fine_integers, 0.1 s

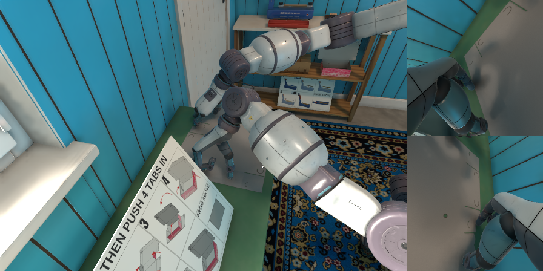R 922 -62 767, 25 -36 -90, 60 79 -15, 48, tips 21 11 153, 22 105 154, 9 54 93. L 815 210 769, -22 38 -90, -97 -13 18, 48, tips 22 -11 153, 22 -105 154, 9 -54 93. Base. Camera 658 679 1391, 26 -69 -68, -95 -29 -8
92170,-6230,76705,8365,26234,-3901,4838,2146,1105,15317,2162,10523,15431,860,5443,9284,81457,20970,76858,-21686,19731,6517,4830,2169,-1094,15312,2171,-10509,15411,867,-5419,9292,0,0,0

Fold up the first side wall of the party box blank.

90047,-8657,76307,8368,26333,-4072,4749,2160,1106,15317,2288,10310,15454,860,5366,9289,79251,18669,76422,-21695,19858,6732,4741,2170,-1043,15312,2254,-10253,15535,818,-5417,9300,-16,-4,0
